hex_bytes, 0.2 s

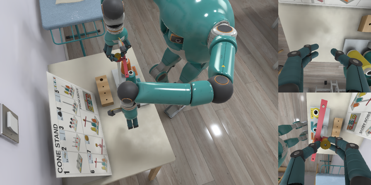R -75 682 566, 0 100 0, -90 0 -44, 17, tips 0 -17 145, 12 16 146, -12 18 146. L -23 832 342, 1 100 0, -29 0 96, 32, tips 0 25 145, 12 -24 147, -12 -24 147. Base. Camera 964, 2 87 49, 100 -2 0

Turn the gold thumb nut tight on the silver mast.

80880B7CD800800800FA08006F68A28008C58618008D0865800800800800800800BE4800800800800800800800800800800800800
